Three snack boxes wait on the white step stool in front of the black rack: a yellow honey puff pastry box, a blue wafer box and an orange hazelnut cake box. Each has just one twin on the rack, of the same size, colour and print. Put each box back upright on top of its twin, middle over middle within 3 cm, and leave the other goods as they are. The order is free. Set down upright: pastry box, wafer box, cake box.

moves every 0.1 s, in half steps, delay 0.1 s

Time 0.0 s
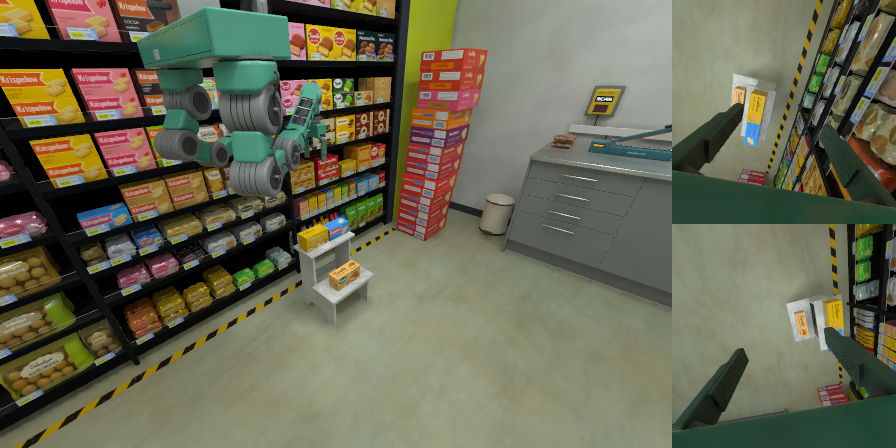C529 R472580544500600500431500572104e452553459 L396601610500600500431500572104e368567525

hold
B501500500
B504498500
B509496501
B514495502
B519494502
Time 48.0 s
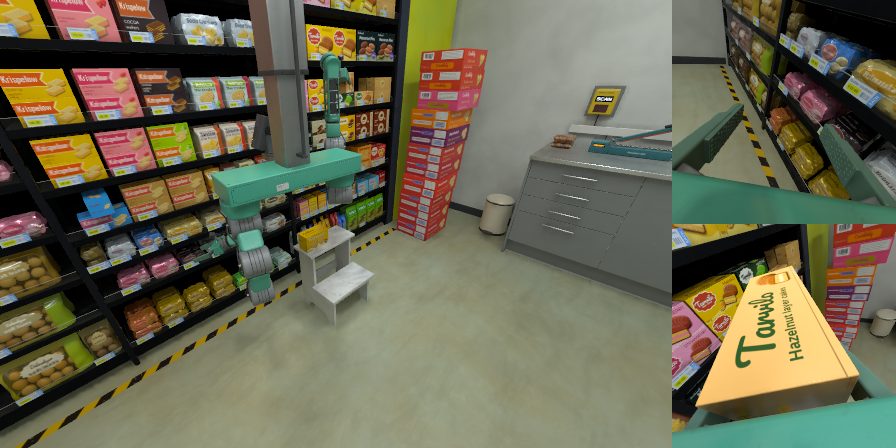C529 R509510679521534591597500477083e500581608 L319698538407534487486500599104e425693467

B500429512
B501427512
B501426512
B500425513
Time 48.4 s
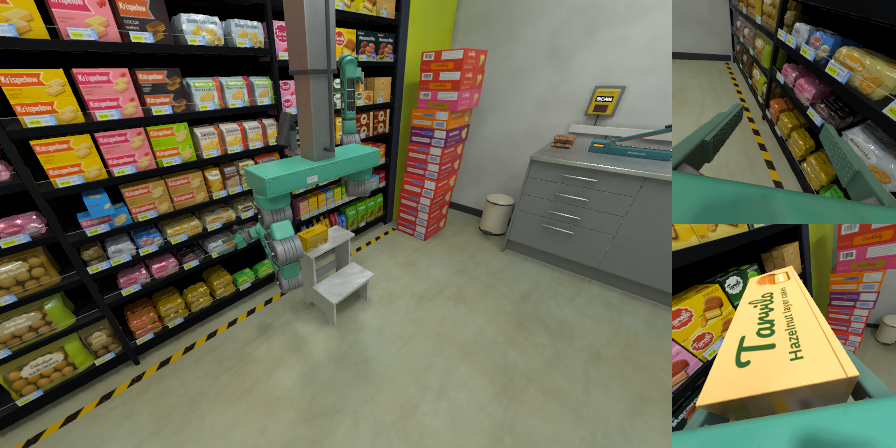C529 R528510701518534592598500481083e522581630 L343698553407534484483500599104e451693486

B500425513
B500425513
B500426512
B500425512
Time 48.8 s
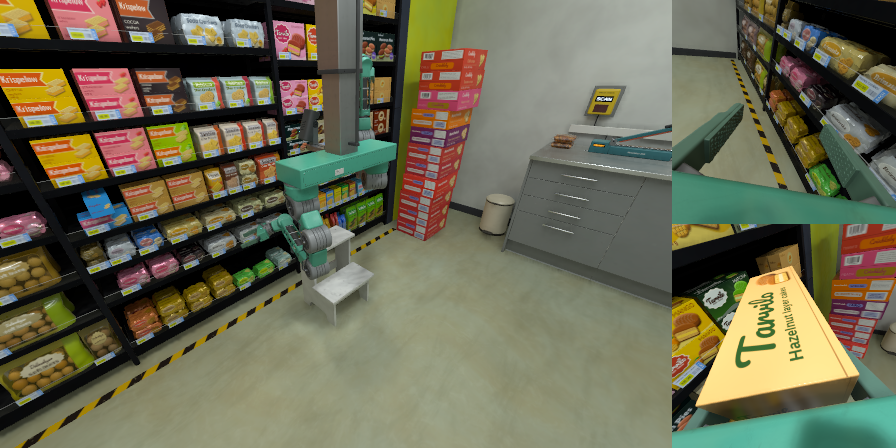C529 R547510725514534593599499485083e543581653 L368698570408534480479500598104e479693506

B501426513
B501427513
B500427512
B500429512
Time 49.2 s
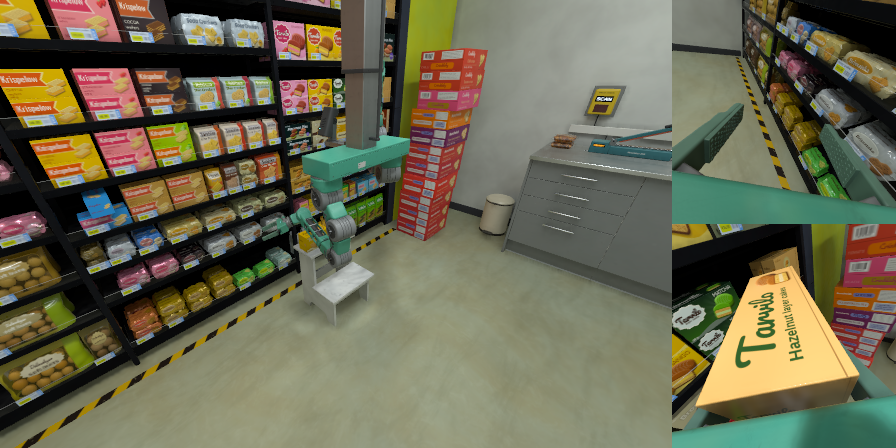C529 R564510749511534593599499489083e563581677 L391698587409534476475500597104e505693528

B500430512
B500432512
B500433511
B501433511
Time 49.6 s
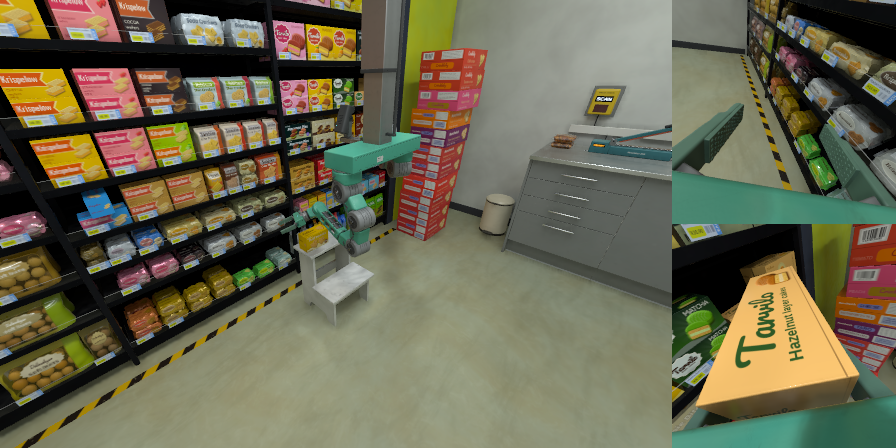C529 R579510772507534594600499492083e581581700 L413698604410534473472500596104e528693549

B501435511
B500438511
B500441510
B500444509
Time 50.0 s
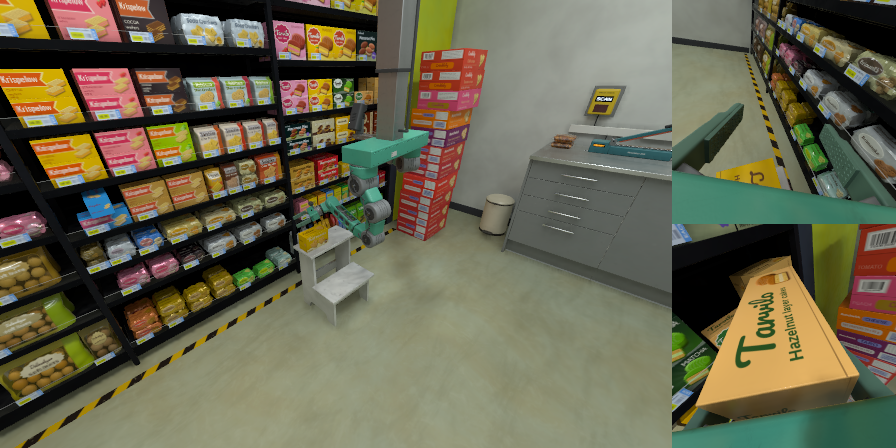C529 R593509794504534594600499496083e597581722 L432698621411534470468500595104e548693569

B500446509
B500449509
B500452508
B500455507
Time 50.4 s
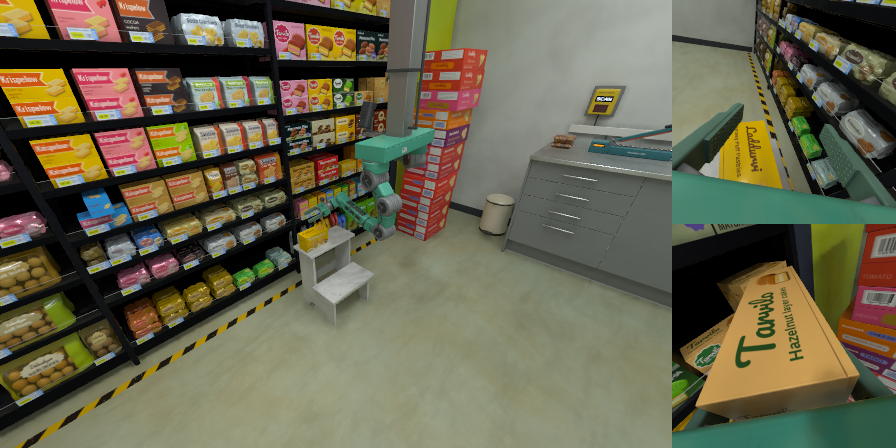C529 R604510812502534594600499498083e609581739 L448698635412534468466500594104e565693585

B500457507
B500462507
B500465506
B500468505
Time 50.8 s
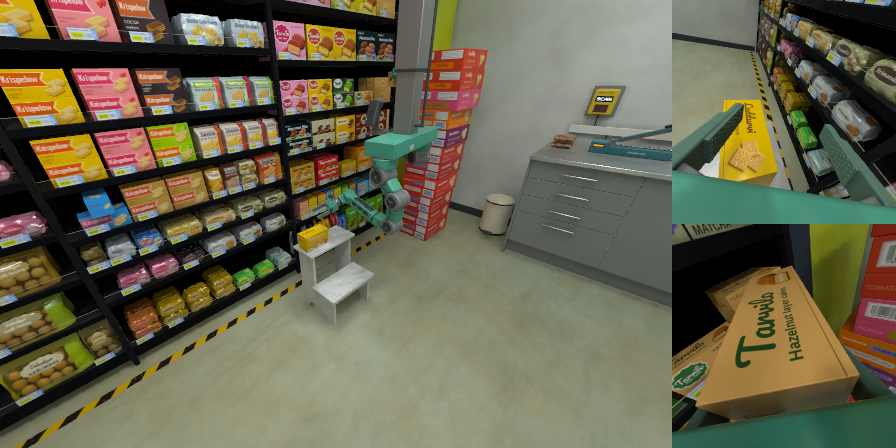C529 R612510827500534594600499501083e618581753 L459698646412534466464500593104e577693598

B500472505
B500476504
B500479503
B500483503
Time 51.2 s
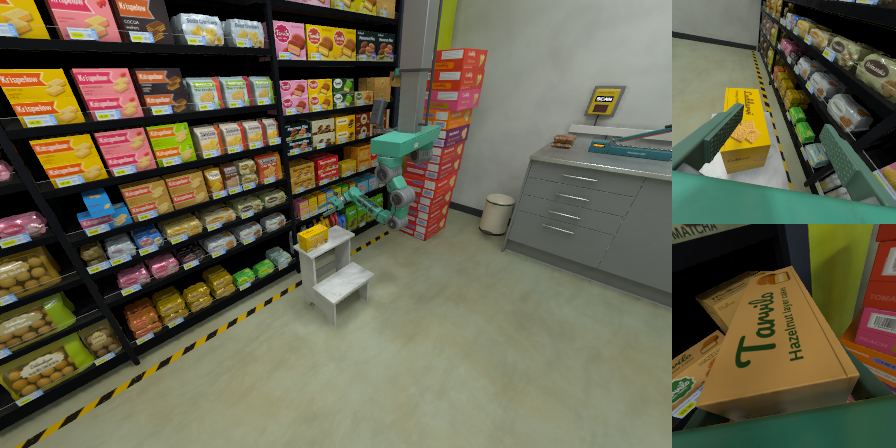C529 R617510836498534594600499502083e624581762 L467698653413534465463500593104e585693607

B499488503
B499492502
B500495500
hold
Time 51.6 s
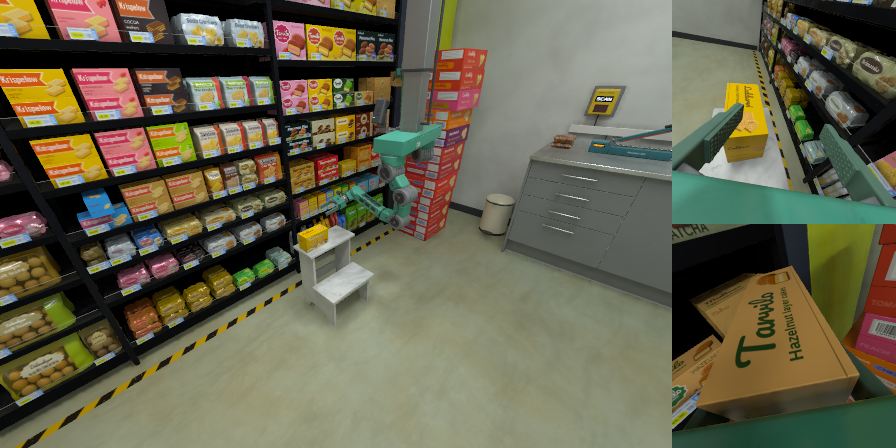C529 R619510840498534594600499503083e626581766 L470698656413534464462500592104e588693610

hold
hold
hold
hold
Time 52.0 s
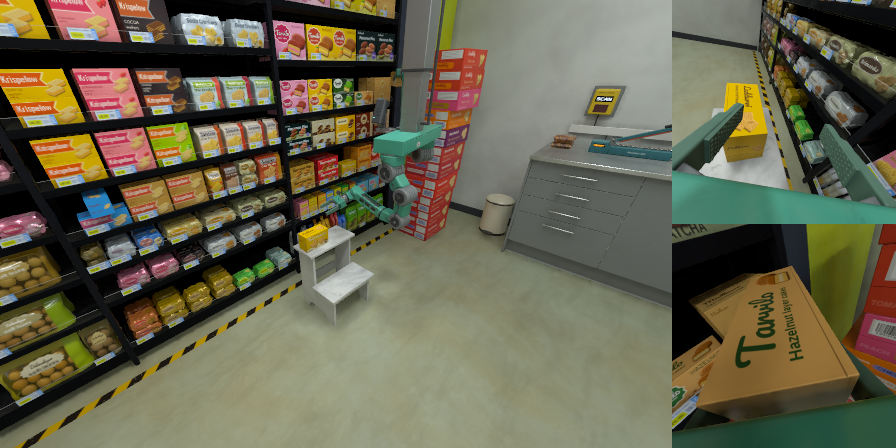C529 R619510840498534594600500502083e626581766 L470698656413534464462500592104e587693610

hold
R478502490500488500500
R455504478500474500500
R441506469502466501500
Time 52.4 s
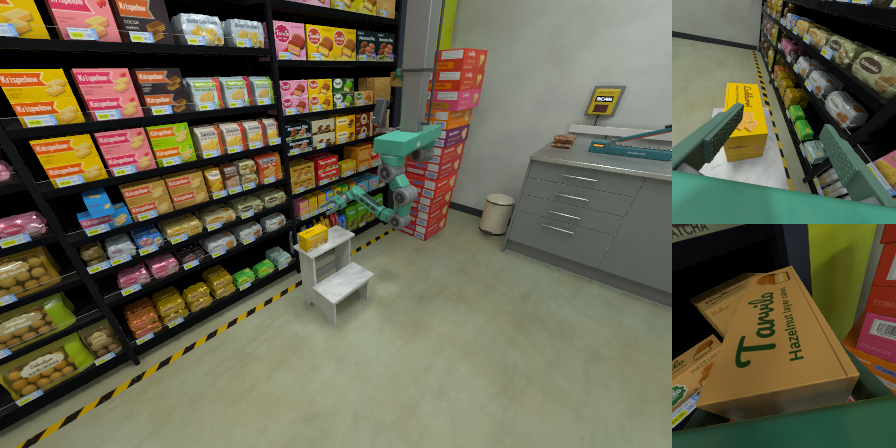C529 R616510839492535593600499508083e626582766 L470698656413534464462500592104e587693610

R436506467500462500500
R432508465500460500500
R433506464500460500500
R433508464500460500500
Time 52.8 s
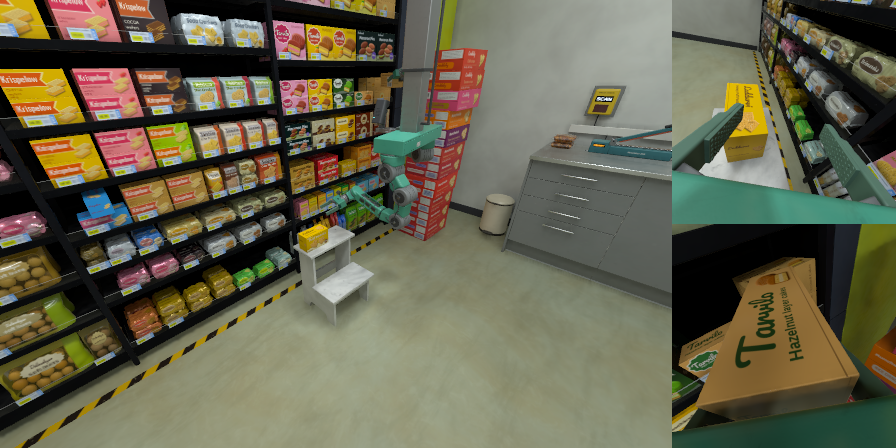C529 R602512832467535588594500535083e627584766 L470698656413534464462500592104e588693610

R430506465502460501500
R421506478502462501500
R412508496500464500500
R406506522500472500500
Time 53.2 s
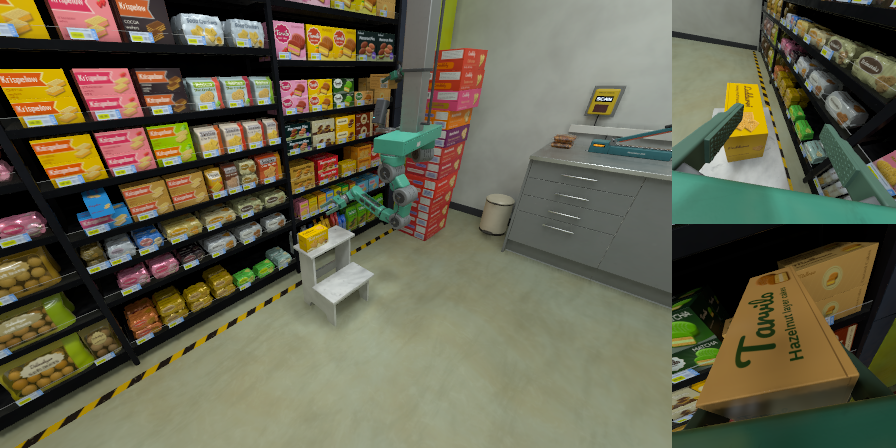C529 R587513826444535575580499560083e625585769 L470698656413534464462500592104e587693610

R408504546499482502500
R414502563501490503500
R421500573
R428500575
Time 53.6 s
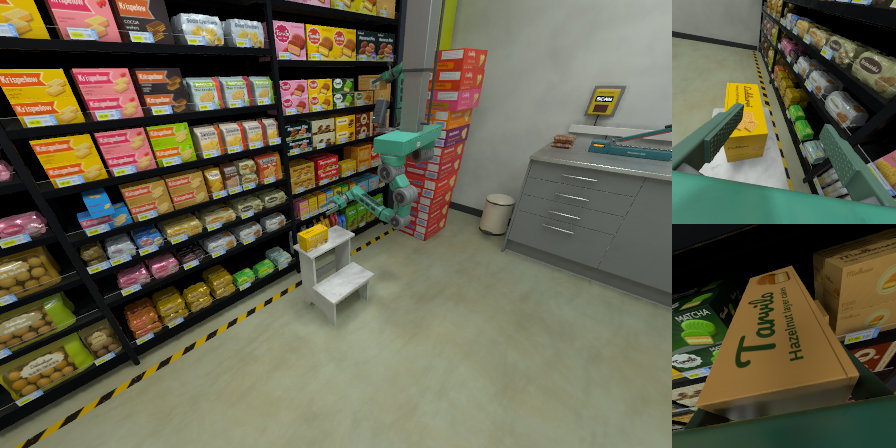C529 R568515836435535568572500569083e618584773 L470698656413534464462500592104e587693610

R432500572
R441502565
R452502552
R469510535
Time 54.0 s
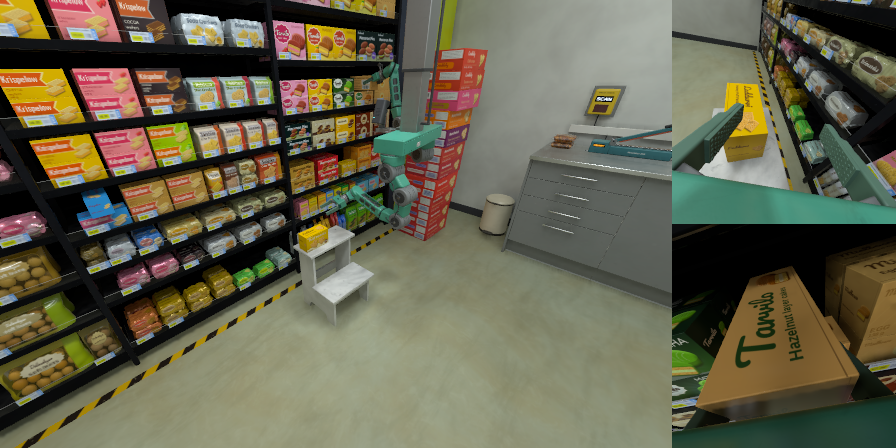C529 R554515850435535568572500569083e614579774 L470698656413534464462500592104e588693610

R484520520
R495518509
R499510502500500500521
hold
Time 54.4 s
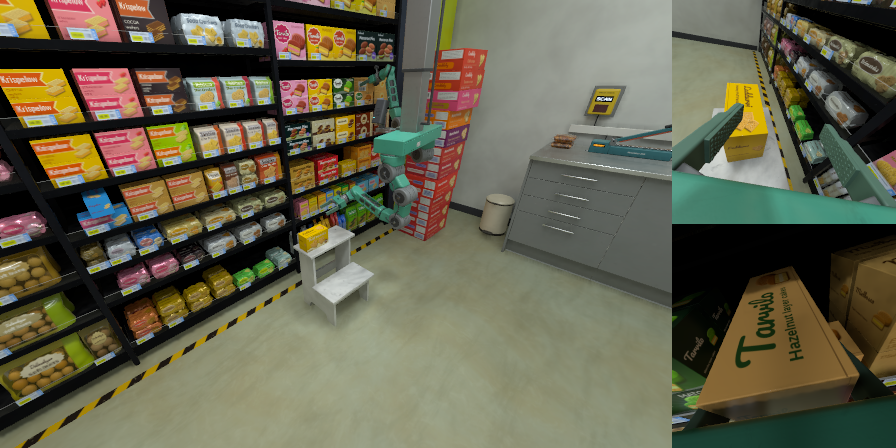C529 R551518853435534568572500569083e612582775 L470698656413534464462500592104e587693610

hold
R499502502
hold
hold
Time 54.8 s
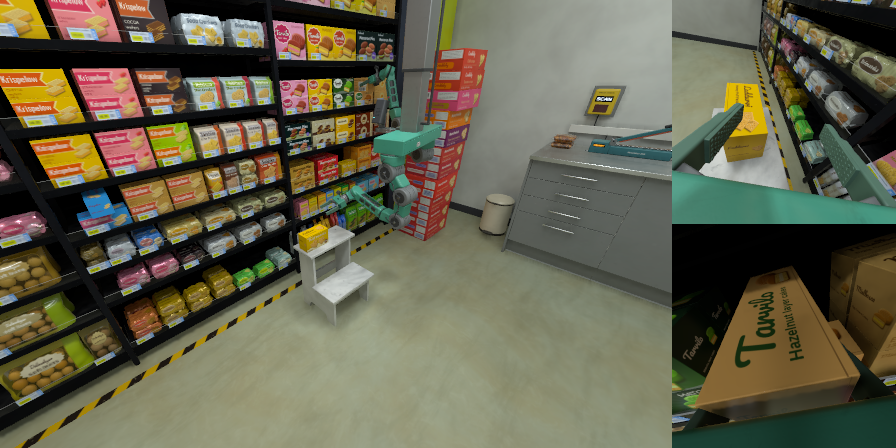C529 R551519854435535568572500569089e612582775 L470698656413534464462500592104e587693610

hold
hold
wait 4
R501500498
hold
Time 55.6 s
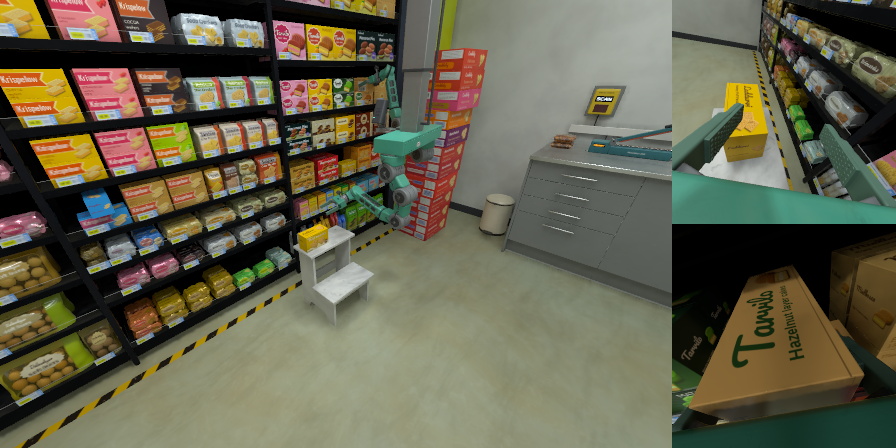C529 R551519854435535568572500569104e612582775 L470698656413534464462500592104e587693610

hold
hold
R524500475 L512530496500490500500
R550500448 L526562493499478502500
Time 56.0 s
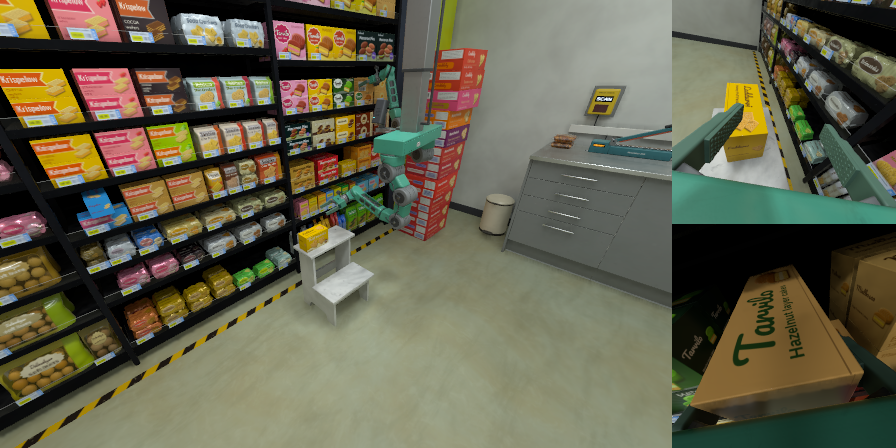C529 R553519852435535568572500569104e613583775 L471700656414534462460500591104e587694610

R567500431e523524491 L540584492499470502500e488504504
R569502426 L544592491500468500500
R569500419 L542596490501466498500
R563500413 L529592485501466498500
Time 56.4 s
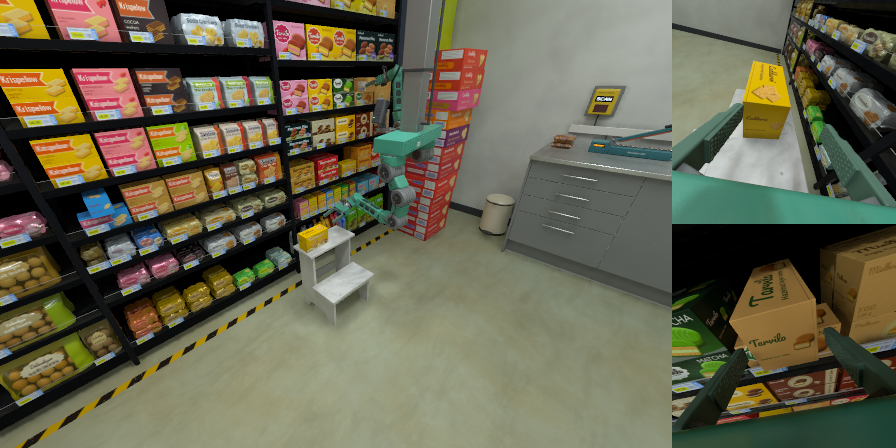C529 R567519836435534568572500569104e618589774 L479719654424533443440500580104e582695613

R558500409 L493572467500476500500
R552502409 L459552450500488500500
R541502421 L449530444
R532500439 L455514455
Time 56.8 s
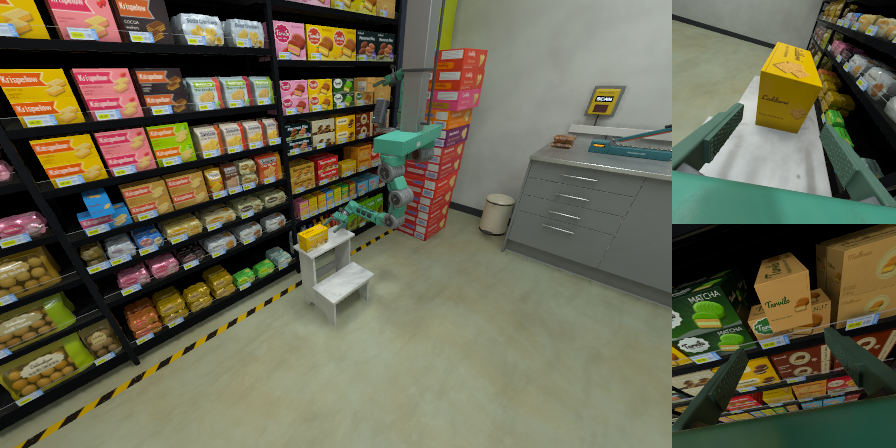C529 R578519818435534568572500569104e622592769 L474730645432533435431500572104e581697618

R517500468 L474506477
hold
R499500502 L499498502
R500500500498500499500
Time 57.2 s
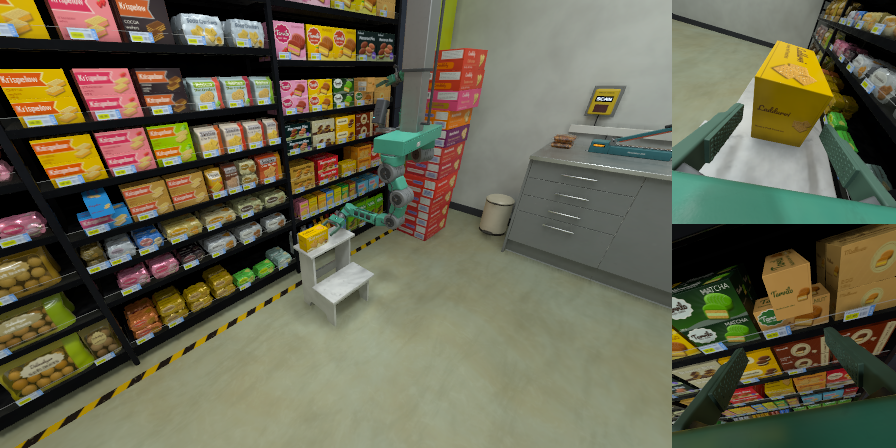C529 R580519814435534568572500569104e623591767 L471731643431533435431500573104e581698618

R500500500
hold
hold
L479500481
